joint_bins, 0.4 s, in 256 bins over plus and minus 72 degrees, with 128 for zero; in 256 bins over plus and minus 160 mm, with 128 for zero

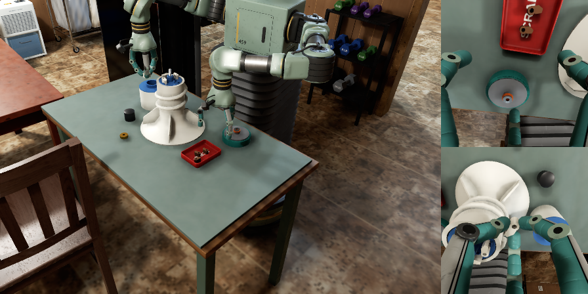R joints 113 36 -103 93 -107 110 -33, 519 -195 984, -1 0 -100, -60 -80 0, 13, tips 0 -15 147, 13 7 147, -12 7 147. L joints 95 29 -96 103 -119 103 -20, 488 109 864, 1 0 -100, 48 -88 1, 119, tips 0 68 146, 58 -34 147, -58 -33 146. Torso joints 271. Base. Camera 1353 663 1550, -67 -43 -61, -56 83 3

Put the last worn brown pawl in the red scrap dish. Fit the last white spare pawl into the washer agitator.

135 115 133 128 135 132 111 0 128 128 128 128 128 128 128 128 128 124 135 126 153 123 124 132 215 128 128 128 128 128 128 128 128 128 128 128 128 128
